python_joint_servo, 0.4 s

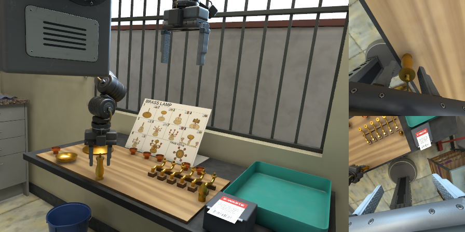R joints 122 27 -92 140 -75 28 -154, 350 -165 466, 0 0 -100, 0 -100 0, 110. L joints 69 25 -117 114 -64 -31 56, 342 185 79, 0 1 -100, 86 -51 -1, 50. Torso joints 931. Camera -145 -592 437, 74 65 -18, 67 -74 8
right.servo_j([2.135, 0.478, -1.610, 2.452, -1.305, 0.483, -2.682])
right.gripper.move(0.110)
left.servo_j([1.206, 0.438, -2.038, 1.992, -1.122, -0.547, 0.971])
left.gripper.move(0.050)
torso.move(0.931)

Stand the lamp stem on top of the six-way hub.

left.servo_j([1.196, 0.439, -2.038, 1.979, -1.111, -0.554, 0.959])
